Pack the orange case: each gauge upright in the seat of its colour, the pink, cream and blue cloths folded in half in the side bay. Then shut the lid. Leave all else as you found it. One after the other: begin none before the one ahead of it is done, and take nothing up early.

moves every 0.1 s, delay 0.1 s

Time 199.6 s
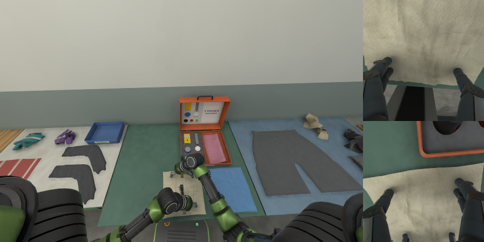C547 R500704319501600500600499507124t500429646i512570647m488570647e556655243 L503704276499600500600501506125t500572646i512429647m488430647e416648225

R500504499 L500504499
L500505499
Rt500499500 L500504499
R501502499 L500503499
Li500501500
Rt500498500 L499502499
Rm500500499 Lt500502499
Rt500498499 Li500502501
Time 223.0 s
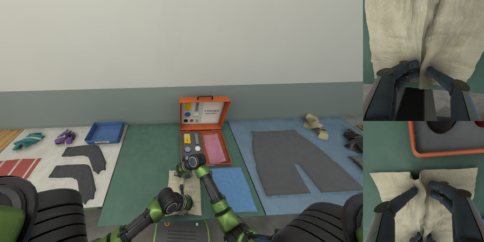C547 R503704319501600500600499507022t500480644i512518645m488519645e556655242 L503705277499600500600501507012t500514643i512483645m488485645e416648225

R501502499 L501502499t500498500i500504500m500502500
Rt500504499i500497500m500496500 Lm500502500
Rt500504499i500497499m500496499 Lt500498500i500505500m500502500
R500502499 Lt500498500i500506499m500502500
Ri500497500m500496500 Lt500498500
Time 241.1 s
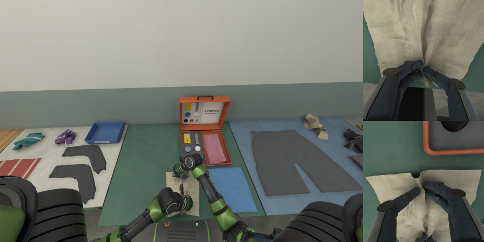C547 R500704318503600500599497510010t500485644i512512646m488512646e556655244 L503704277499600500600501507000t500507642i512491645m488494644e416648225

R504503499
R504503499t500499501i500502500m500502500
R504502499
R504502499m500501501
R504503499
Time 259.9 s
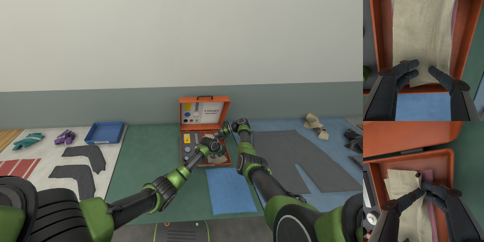C548 R569701391473595517596526506000t500494642i512505644m488505644e574629304 L560699351511599513599488503018t500518645i512483647m488483646e476642281

L498500500496501500500
L497502500495500500500
L498503500
L498503499497500499500
L499503499
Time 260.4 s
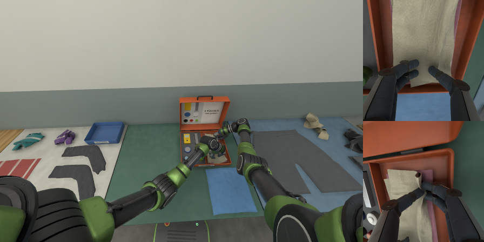C548 R569701391473595517596526506000t500494642i512505644m488505644e574629304 L560700351512599507599488503018t500518645i512483647m488483646e477641283

L499503499499500500500
L499503499
L499503499
L499503499
L499503499
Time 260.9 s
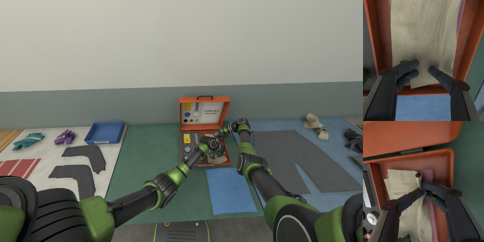C548 R569701391473595517596526506000t500494642i512505644m488505644e574629304 L560701351511599506599488504018t500518645i512483647m488484646e477641284

hold
L499502499m500499501
R499499499 L499499499
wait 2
Lm500498501
hold
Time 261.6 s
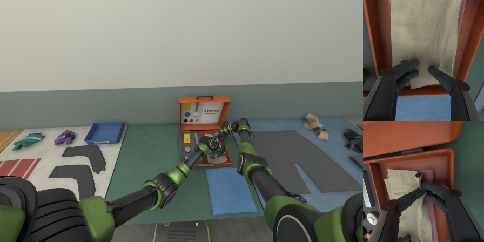C548 R570701392473595517596526506000t500494642i512505644m488505644e574629304 L560701351511599506599488504018t500518645i512483647m488484647e477640284

hold
L501500499
L503500498
L504500498
L505500498
L505500498m500499500
L505500498
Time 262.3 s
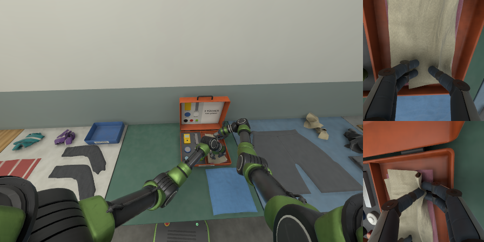C548 R570701391473595517596526506000t500494642i512505644m488505644e574629304 L562701351511599506599488504018t500518645i512483647m488482647e478640284

L505500498
L505500498m500501500
L505500498
L505500498
L505500498
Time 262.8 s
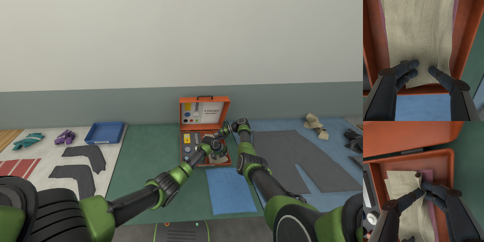C548 R569701391473595517596526506000t500494642i512505644m488505644e574629304 L563701350511599506599489504018t500518645i512483647m488482647e479639284

L505500498m500501500
L505500498m500502500
L505500498
L505500498
L505500498
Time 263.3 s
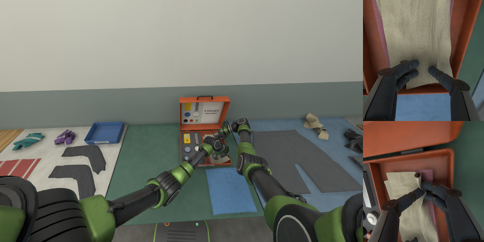C548 R569701391473595517596526506000t500494642i512505644m488505644e574629304 L566701350511599506599489504018t500518645i512483647m488483647e481638285

hold
hold
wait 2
L498499500
L496499500
L494500500
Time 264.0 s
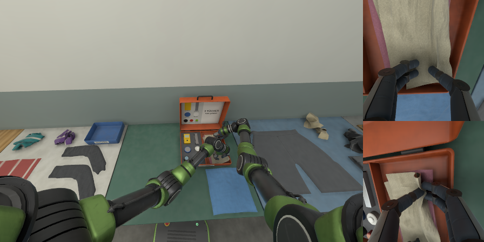C548 R569701391473595517596526506000t500494642i512505644m488505644e574629304 L567701350511599506599489504018t500518645i512483647m488483647e481638285

L493500501
L492499501
L492499501
L492499500m500498500
L493500500
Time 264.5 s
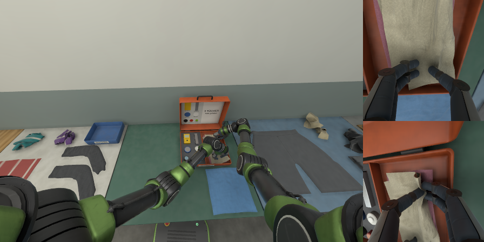C548 R569701391473595517596526506000t500494642i512505644m488505644e574629304 L565701350511599506599488504017t500518645i512483647m488485646e480639285

L493500500m500497500
L493499501
L493499501
L492499501m500498501
L493499500
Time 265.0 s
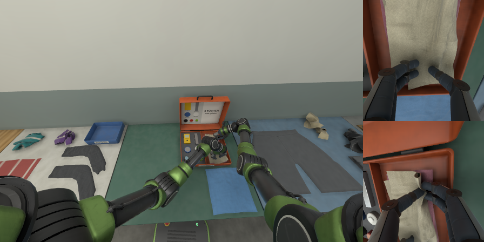C548 R569701391473595517596526506000t500494642i512505644m488505644e574629304 L562701351511599506599488504018t500518645i512483647m488483646e478640284

L493499500
L493500500m500498501
L493500500
L494500500
hold
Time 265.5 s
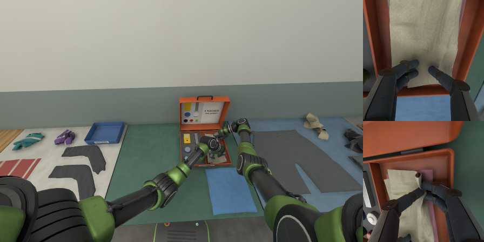C548 R569701391473595517596526506000t500494642i512505644m488505644e574629304 L560701351511599506599488504018t500518645i512483647m488483646e477640284

Lm500498501
hold
hold
L499496499
L499492499
L499489499
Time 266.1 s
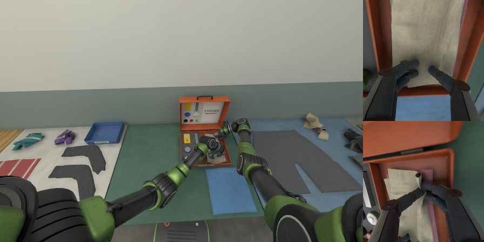C548 R569701391473595517596526506000t500494642i512505644m488505644e574629304 L559701351511599506599488504018t500518645i512483647m488483647e476641284

L499487499m500499500
Lm500501500
hold
hold
hold
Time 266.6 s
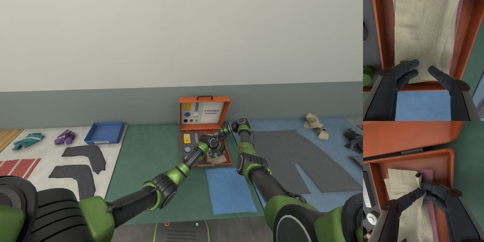C548 R569701391473595517596526506000t500494642i512505644m488505644e574629304 L559698351511599506599488504018t500518645i512483647m488483647e476641283

L500498500t500504500i500496500m500496500
L501497499501500500500t500512500i500488500m500488500
L503495499502500501500
L504494498503500502500
L505494498503500502500
L506494498503500502500
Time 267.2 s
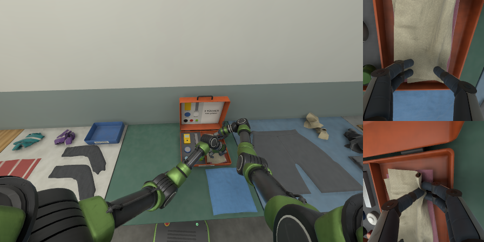C548 R569701391473595517596526506000t500494642i512505644m488505644e574629304 L560696351510599509599490503041t500530645i512471647m488471647e477641283

L505494498503500502500
L506495498502500502500
L506496498502500502500
L507497498
L507497498
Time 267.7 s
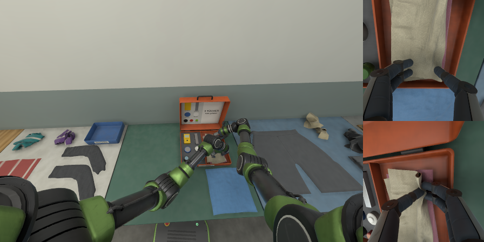C548 R569701391473595517596526506000t500494642i512505644m488505644e574629304 L563695351507599511600492503042t500530645i512471647m488471647e479640283

L507498499
L507499499
L507499499
L506500498
L506500498
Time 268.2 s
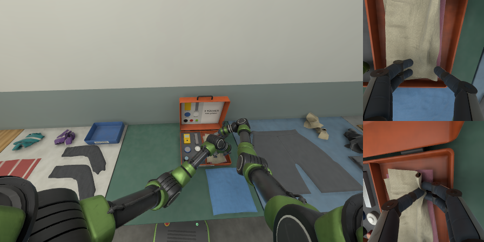C548 R569701391473595517596526506000t500494642i512505644m488505644e574629304 L566695351507599512600493503042t500530645i512471647m488471647e482638284

L507501498
L507501498
L507501498
L505502499
L503504499
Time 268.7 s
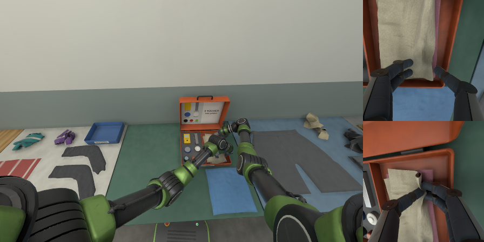C548 R569701391473595517596526506000t500494642i512505644m488505644e574629304 L569695350507599512600493503042t500530645i512471647m488471647e483637284

L501506499
L500507499
L500506499
L500507499
L499506499
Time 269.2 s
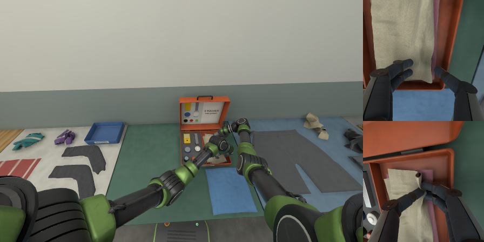C548 R569701391473595517596526506000t500494642i512505644m488505644e574629304 L570698350507599512600493503042t500530645i512471647m488471647e484636285

L499505499
L499504499
hold
hold
hold
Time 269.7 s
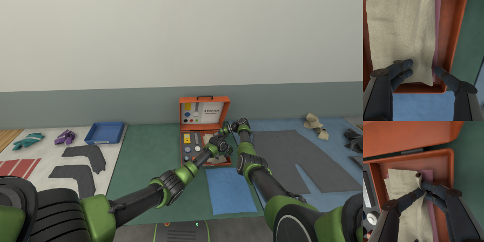C548 R569701391473595517596526506000t500494642i512505644m488505644e574629304 L570700350507599512600493503042t500530645i512471647m488471647e484636285

hold
L499500499
L499500500499499502500
L499501500498499503500
L499500500498499504500
L499501499497500504500
L498501499497500504500
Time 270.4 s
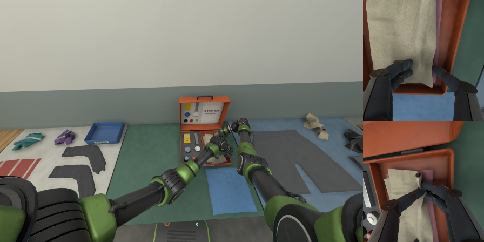C548 R569701391473595517596526506000t500494642i512505644m488505644e574629304 L570701351504599510600496504042t500530645i512471647m488471647e486635286

L498501499497500504500
hold
hold
hold
hold
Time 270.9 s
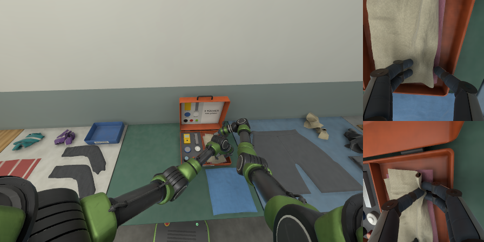C548 R569701391473595517596526506000t500494642i512505644m488505644e574629304 L569701350500600507600500504042t500530645i512471647m488471647e488632288

Lt500493500i500507500m500508500
Lt500488500i500512500m500513500
Lt500488500i500512500m500513500
Lt500497499i500503499m500504499
Lt500488496i500510497m500510496
Lt500480491i500516494m500516493
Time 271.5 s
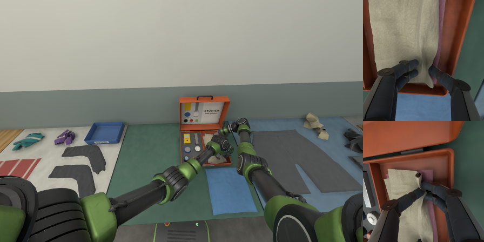C548 R569701391473595517596526506000t500494642i512505644m488505644e574629304 L569701350500600507600500504018t500518644i512482646m488483646e488632288

Lt500478490i500518493m500518493
Lt500485493i500513495
Lt500492497i500507498m500508498
Lt500494499i500505499m500506499
Lt500496499i500504499m500505499
Lt500498500i500503500m500504500
Lt500501501i500501500m500502500
Lt500502502i500499501m500500501
Lt500503502i500498501m500499501
Lt500503502
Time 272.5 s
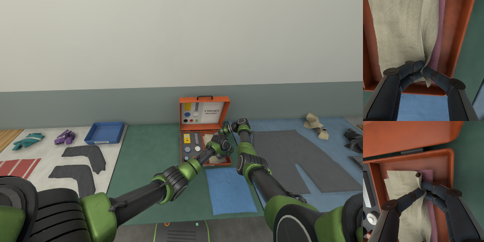C548 R569701391473595517596526506000t500494642i512505644m488505644e574629304 L569701350500600507600500504000t500509644i512492645m488492645e488632288

Li500498501m500499501
Lt500502501i500498501m500499501
Lt500502501
hold
Lm500499500
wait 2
L500499499
L501499499
L503499499
L503499499
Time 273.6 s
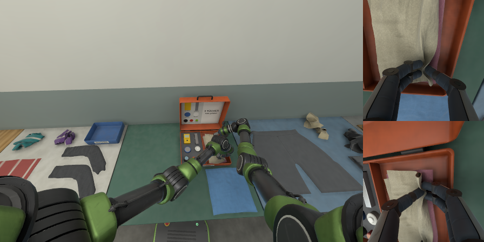C548 R569701391473595517596526506000t500494642i512505644m488505644e574629304 L570701350500600507600500504004t500511645i512490646m488490646e489632288

L503499499
L503499499t500501500
L503499499
L503499499
L503499499
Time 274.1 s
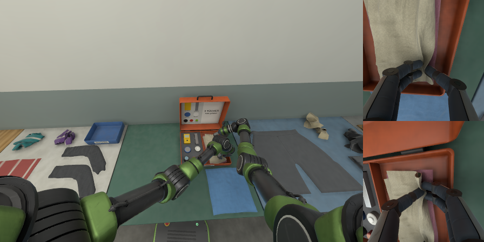C548 R569701391473595517596526506000t500494642i512505644m488505644e574629304 L571701350500600507600500504005t500512645i512490646m488490646e490630289

L504498499
L504498499
L504498499
L503499499
L503499499
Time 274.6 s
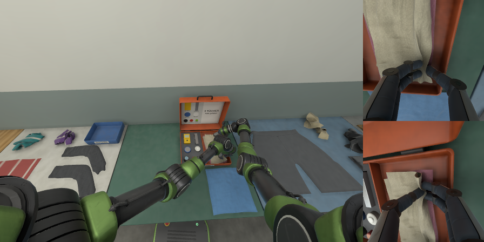C548 R569701391473595517596526506000t500494642i512505644m488505644e574629304 L573701351500600507600500504005t500512645i512490646m488490646e491629290

L502499499
hold
L500499499
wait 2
R499498499 L499498499
Rt500510495i500492496m500492496 L499497499t500501500i500498500m500499500
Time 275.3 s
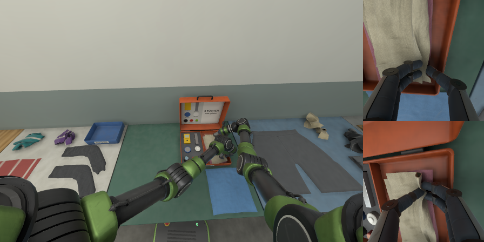C548 R569701391473595517596526506000t500494642i512505644m488505644e574629304 L574701351500600507600500504005t500512645i512490646m488490646e492628290

R499496499t500499500i500502500m500502500 L499496499t500503501i500496501m500496501
R499496498t500490503i500510502m500510502 L499496499t500504501i500495501m500494501
R499495498t500488504i500512502m500512502 L499495499t500504500m500495500
R500494498t500489503i500511502 L499494499
R502493499t500495501i500505501m500505501 L499492499t500501500
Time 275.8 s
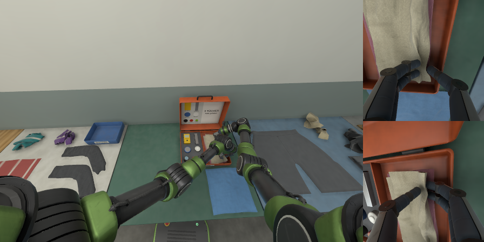C548 R569700391473595517596526506015t500483645i512515646m488515646e574629303 L574700351500600507600500504014t500517645i512485647m488485646e492628290

R503493499 L499491499m500499500
R504493499 L499491499
R504492499 L498491498
R503492499 L498491498
R502491499 L498492499500500499500
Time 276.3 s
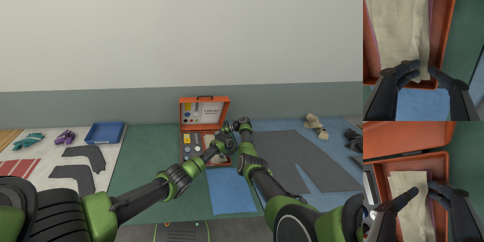C548 R571697391473595517596526506019t500481645i512517647m488517646e574629303 L574697350500600507600500504015t500517646i512485647m488484646e491629289

R501491499 L497492499500500498500
R501491499 L497492499500500497500
R501491499 L496493498500500496500
R501491499 L496493499500500495500
R500492498 L496494499
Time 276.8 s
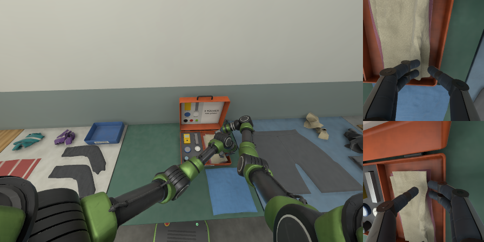C548 R572694392473595517596526506019t500481645i512517647m488517646e574629303 L573694350504600507600496504015t500517646i512485647m488484646e489631288

R499494498 L496495499500500496500
R499495499
R499497499
hold
hold
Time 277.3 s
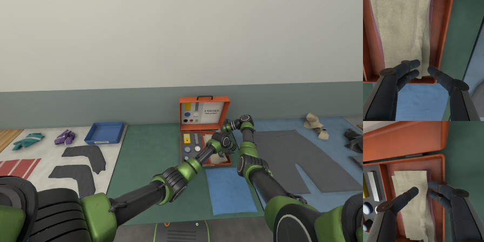C548 R572693391473595517596526506019t500481645i512517647m488517646e575630303 L573693351507600507600493504015t500517646i512485647m488484646e487633287

hold
R499496499e501494503 L499496499e501495501
R499490499e501489503 L499490499e501490501
R499482499e501481503 L499483499e501482501
R499475499e501475502 L499475499e501476501
R499468498e501472502 L499469499e501472501
R499465498e500471501 L499465499e501471501
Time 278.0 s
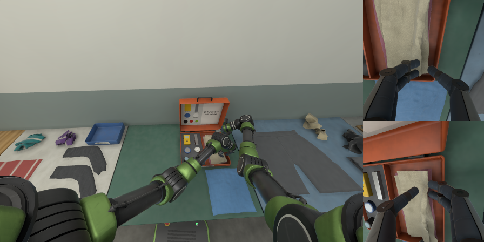C549 R577697386473595517596526506019t500481645i512517647m488517646e579634297 L578697345507600507600493504015t500517646i512485647m488484646e492637282

R499466498e500470502 L499467499e501471501
R499468499e501470502 L498469499e501471501
R499471499e501469503 L498472499e501471501
R499471499e501469503 L499472499e501470501
R499471499e501469503 L499471499e501470501
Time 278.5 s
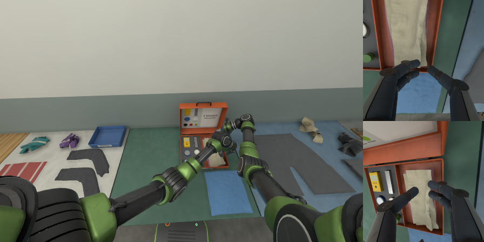C547 R574691390473595517596526506019t500481645i512517647m488517646e576629301 L574692349507600507600493505015t500517646i512485647m488484646e489633286

R499472499e501469503 L499472499e502470501
R499472498e501470503 L499471498e501470501
R498472498e501469503 L499472498e501470501
R498470498e501469502 L499470499e501469501
R498470499e501468503 L499471499e501469502
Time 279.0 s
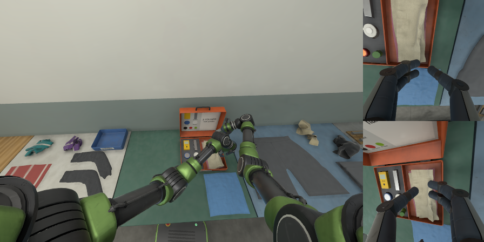C548 R572691391473595517596526507019t500481645i512517647m488517646e576629301 L574691350507600507600493505015t500517646i512485647m488484646e489632286

R499470499e501468503 L499470499e501469502
R499470499e501468503 L498470499e501470502
R499472499e501468503 L498472499e501470502
R499476498e501468504 L498477499e502469502
R499483498e501475504 L499484499e502476502
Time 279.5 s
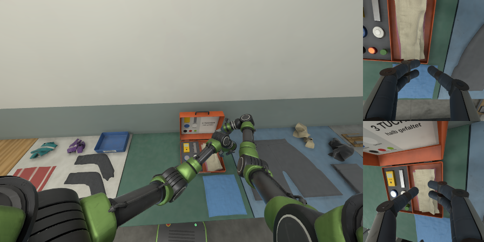C549 R576694388473595517596526506019t500481645i512517647m488517646e579633299 L577694347507600507600493505015t500517646i512485647m488484646e492636283

hold
R499496499
hold
hold
hold
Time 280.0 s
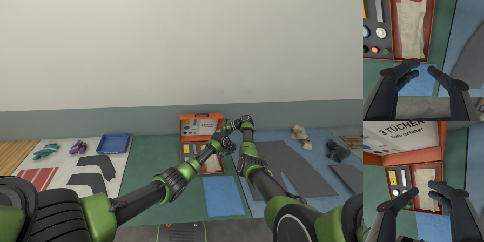C548 R574699393473595517596526506019t500481645i512517647m488517646e576636305 L574699352507600507600493504015t500517646i512485647m488484646e489639290

hold
hold
B500497500
B500487500
B500473500
B500463500
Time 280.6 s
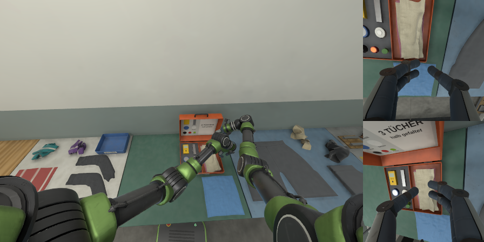C548 R576698393474595517596526506019t500481645i512517647m488517646e578636304 L576699352508599507600492504015t500517646i512485647m488484646e490639289

B500459500
B500464500
B500475500
hold
hold
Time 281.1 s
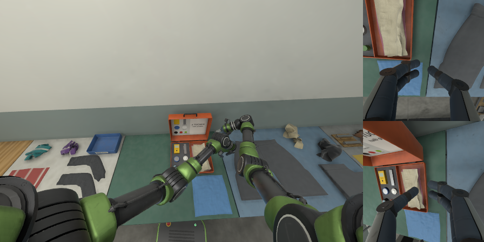C548 R576699389472595517596527507019t500481645i512517647m488517646e577635300 L577699348506600507600494505015t500517646i512485647m488484646e489639284

hold
hold
hold
hold
hold
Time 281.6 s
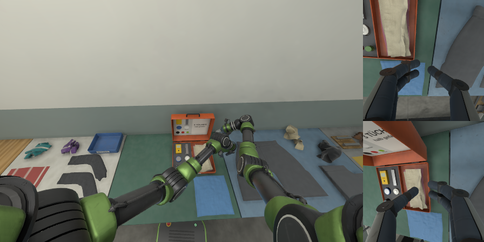C547 R579696392474595517596526505019t500481645i512517647m488517646e582633303 L580696351508599507600492503015t500517646i512485647m488484646e495637289

hold
hold
hold
hold
hold
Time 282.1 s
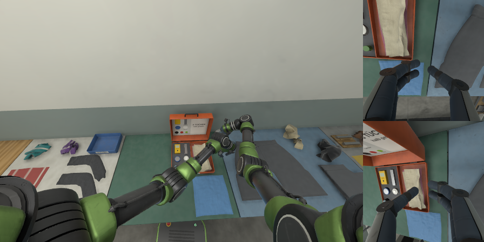C547 R574694392473595517596526506019t500481645i512517647m488517646e577631303 L575694351507599507600493505015t500517646i512485647m488484646e490634287

hold
R499502495499500499500t500498500i500502500m500503500 L500502495t500501500i500498500m500499500
R496505492498500498500t500489500i500511500m500511500 L497505491t500510500i500490500m500490500
R492509486496499496500t500485500i500516500m500516500 L493509485499500499500t500517500i500483500m500483500
R489512481494499495500m500513500 L490513480
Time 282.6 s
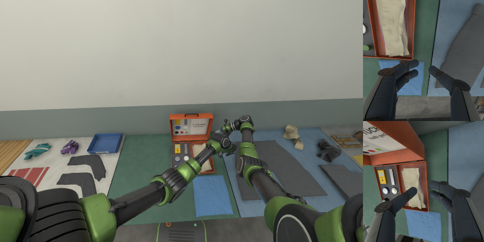C547 R575696390475596515597525506035t500473645i512525647m488525647e577632302 L576696349507600507600493505031t500525646i512477647m488477647e489636286

R487517475492499493500t500493500 L489517474498500499500
R486521470491499493500 L489522469498500499500
R486523468491499492500 L489524466497500499500
R486525466492499493500 L489525465
R486525465494499493500 L488525464
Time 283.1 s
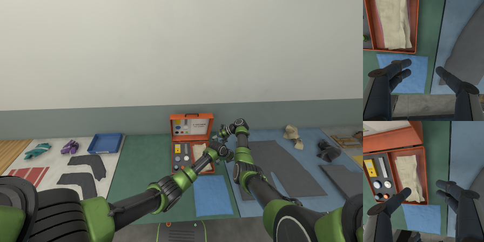C548 R570704378484599504599516505050t500466645i512533647m488533647e572638294 L571704336508600504600492505049t500534646i512468647m488467647e484642277

R486525465495499493500 L488525464498500500500
R486524465497500494500 L487525463
R487524464498500494500 L488524464
R487524464499500495500 L488525464499500501500
R488524464499500495500 L489524464499500501500
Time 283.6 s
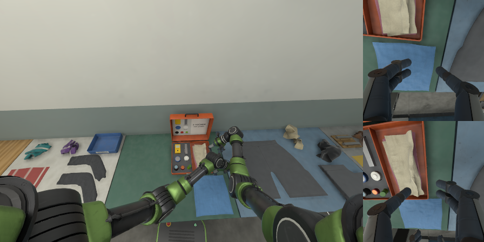C548 R565714364492600499600508505050t500466645i512533647m488533647e566646282 L567714323508600502600492505049t500534646i512467647m488467647e477648268

R488524464499500496500 L488525463
R488524463500500496500 L488524463499500501500
R488524463500500497500 L488524463499500502500
R488523462500500497500 L489523463
R488522462 L489523462
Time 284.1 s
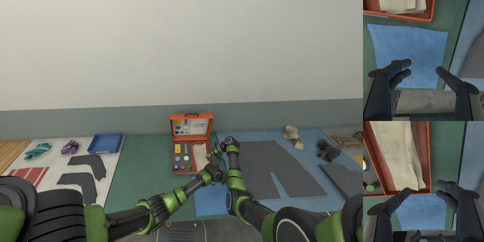C548 R561724350497600499600503505050t500466645i512533647m488533647e562652269 L563724308506600501600494506049t500534646i512467647m488467647e471652261

R488521461500499498500 L489522461500500501500
R489520460 L489520461500500501500
R489519460 L489519460
R490519462500500499500 L490518462500500501500
R490518464 L490519464
